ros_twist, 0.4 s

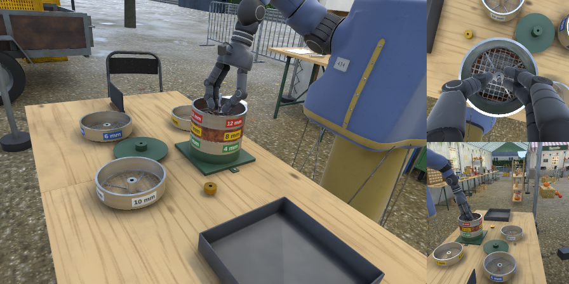R 652 -37 169, 30 11 -95, 32 -95 -1, 20, tips 0 -21 176, 15 21 178, -15 21 178. Camera 1049 622 445, -45 -76 -46, -88 46 9

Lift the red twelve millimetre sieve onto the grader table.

twist: {linear: {x: -0.001, y: -0.001, z: -0.044}, angular: {x: 0.00, y: 0.00, z: 0.00}}
gripper: {position: 0.003}
thumb: {thumb_x: 0.000, thumb_y: 0.023, thumb_z: -0.009}
index: {index_x: 0.000, index_y: -0.018, index_z: -0.006}
middle: {middle_x: 0.000, middle_y: -0.016, middle_z: -0.006}
